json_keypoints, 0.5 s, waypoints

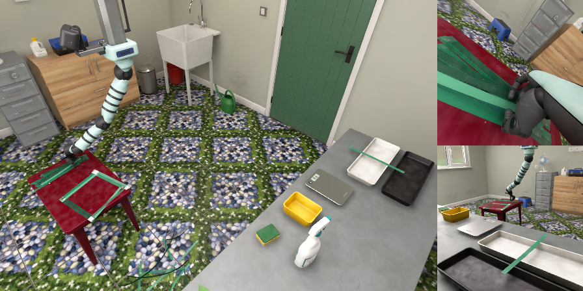R 466 -252 482, 0 5 -100, 3 -100 -5, 10, tips 16 28 108, 22 64 109, 5 43 75, -11 40 67, -27 37 59. Base. Camera 675 1532 1872, -54 -54 -65, -71 71 0
{"arm": {"points": [466.4, -257.0, 601.9, 465.6, -236.4, 482.7, 466.7, -266.7, 481.3], "thumb": [15.5, 28.3, 108.1], "index": [22.4, 63.9, 108.9], "middle": [5.0, 43.5, 74.7], "ring": [-11.3, 39.9, 66.5], "little": [-27.0, 37.2, 59.4]}, "base": [0.0, 0.0, 0.000]}

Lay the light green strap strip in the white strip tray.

{"arm": {"points": [466.0, -256.6, 597.6, 465.2, -235.6, 478.5, 466.1, -266.5, 477.1], "thumb": [15.5, 28.2, 108.1], "index": [22.4, 65.3, 111.1], "middle": [5.0, 43.5, 74.3], "ring": [-11.2, 39.7, 66.1], "little": [-27.1, 37.4, 59.8]}}
